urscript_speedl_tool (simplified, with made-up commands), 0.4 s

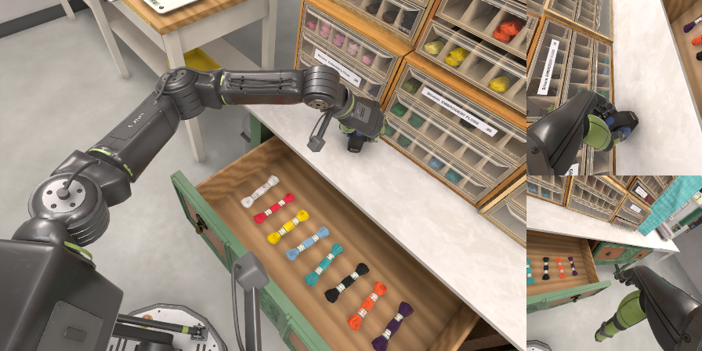R 72 444 -9, 0 100 0, 100 0 -8, 96, tips 15 -12 123, 21 106 124, 4 106 125, -13 107 122, -28 104 102. L 238 580 511, 14 88 45, -95 0 30, 26, tips 17 -28 123, 20 -69 125, 3 -69 125, -13 -67 122, -28 -67 109. Camera 892, 1 83 56, 100 -2 0

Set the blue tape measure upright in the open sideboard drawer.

right: speedl(in_tool([0.000, 0.000, 0.000, 0.00, 0.00, 0.00]), a=5)
right: rq_move(0)
right: set_thumb([0.000, 0.000, 0.000])
right: set_index([0.000, 0.000, 0.000])
right: set_middle([0.000, 0.000, 0.000])
right: set_ring([0.000, 0.000, 0.000])
right: set_little([0.000, 0.000, 0.000])
left: speedl(in_tool([-0.008, 0.001, -0.016, 0.00, 0.00, 0.00]), a=5)
left: rq_move(225)
left: set_thumb([-0.001, -0.006, 0.001])
left: set_index([0.000, 0.011, -0.001])
left: set_middle([0.002, 0.007, -0.001])
left: set_ring([0.000, 0.000, 0.000])
left: set_little([0.002, 0.008, 0.000])
